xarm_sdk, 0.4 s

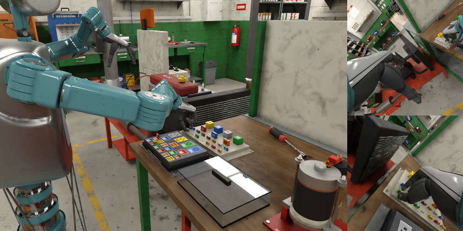R 617 -102 37, 9 -1 -100, 100 0 9, 3, tips 15 33 125, 16 60 126, 6 43 74. L 443 187 288, 0 0 -100, -100 0 0, 96, tips 15 12 123, 21 -106 124, 4 -106 125. Base. Camera 72 -958 480, 45 82 -36, 87 -49 -2
right.set_servo_cartesian([616.7, -102.3, 36.5, 175.0, 0.3, 90.0])
right.set_gripper_position(30)
right.move_thumb(15.2, 33.3, 124.6)
right.move_index(15.5, 60.0, 125.6)
right.move_middle(5.9, 43.3, 74.5)
left.set_servo_cartesian([442.6, 186.6, 288.2, 180.0, 0.0, -89.9])
left.set_gripper_position(850)
left.move_thumb(15.2, 12.0, 123.1)
left.move_index(21.2, -105.7, 124.2)
left.move_middle(4.1, -106.2, 125.3)
base.move(0.0, 0.0, 0.0)

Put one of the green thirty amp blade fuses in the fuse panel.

right.set_servo_cartesian([616.6, -102.2, 36.7, 175.0, 0.3, 90.0])
right.set_gripper_position(0)
right.move_thumb(15.2, 42.1, 124.7)
right.move_index(16.8, 51.8, 125.7)
right.move_middle(5.8, 43.1, 74.4)
base.move(-0.1, 0.2, 0.0)
